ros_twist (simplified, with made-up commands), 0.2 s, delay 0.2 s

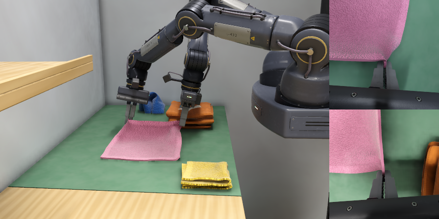R 414 -81 838, 22 2 -98, 8 -100 0, 3. L 611 -85 838, 19 19 -96, 98 6 20, 3. Base. Camera 336 1107 1192, 11 -96 -25, -99 -11 -2

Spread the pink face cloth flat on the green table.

right_twist: {linear: {x: -0.001, y: -0.046, z: -0.052}, angular: {x: 0.00, y: 0.08, z: -0.05}}
right_gripper: {position: 0.000}
left_twist: {linear: {x: -0.001, y: -0.045, z: -0.053}, angular: {x: 0.04, y: 0.00, z: -0.02}}
left_gripper: {position: 0.001}
cmd_vel: {linear: {x: 0.000, y: 0.000}, angular: {z: 0.00}}
